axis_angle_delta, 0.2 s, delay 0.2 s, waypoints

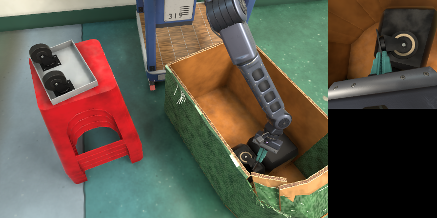R 949 157 238, 43 -24 -87, -73 -66 -18, 3. Camera 1332 -374 1389, -53 10 -84, 17 99 2

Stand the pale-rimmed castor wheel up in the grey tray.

position: -0.1 0.2 -0.5; rotation: 0.02 -0.03 -1.00 2.4; gripper: 2.2
